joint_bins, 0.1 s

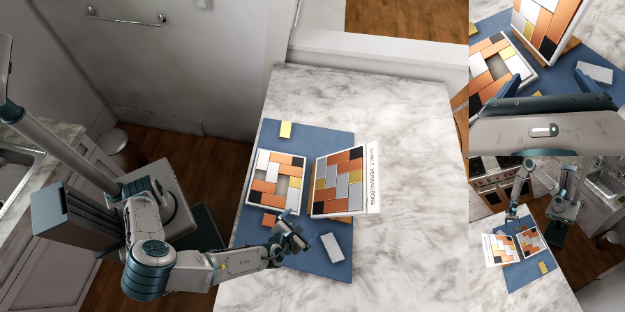R joints -88 -47 -128 112 -129 -21 -118, 522 -328 90, 79 21 -57, 26 -97 0, 110. Torso joints 560. Base. Camera 242 -425 988, 19 45 -87, 89 -46 -4

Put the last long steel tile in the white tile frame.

126 124 129 122 134 139 130 255 128 128 128 128
